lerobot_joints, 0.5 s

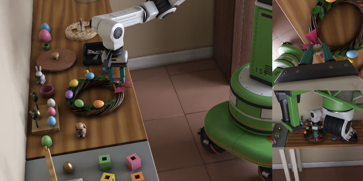R joints -108 -47 111 85 -136 102 -39, 778 -220 77, 0 0 -100, 62 -78 0, 35. Torso joints 502. Base. Camera 1746 917 1117, -55 -59 -60, -69 72 -7
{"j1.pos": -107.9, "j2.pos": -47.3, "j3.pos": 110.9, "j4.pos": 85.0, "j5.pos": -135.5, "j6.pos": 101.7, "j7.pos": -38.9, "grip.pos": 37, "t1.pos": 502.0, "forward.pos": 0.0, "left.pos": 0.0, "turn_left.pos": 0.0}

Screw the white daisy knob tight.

{"j1.pos": -107.8, "j2.pos": -46.2, "j3.pos": 111.6, "j4.pos": 85.1, "j5.pos": -136.6, "j6.pos": 102.0, "j7.pos": 24.5, "grip.pos": 30, "t1.pos": 501.5, "forward.pos": -0.1, "left.pos": 0.0, "turn_left.pos": 0.0}
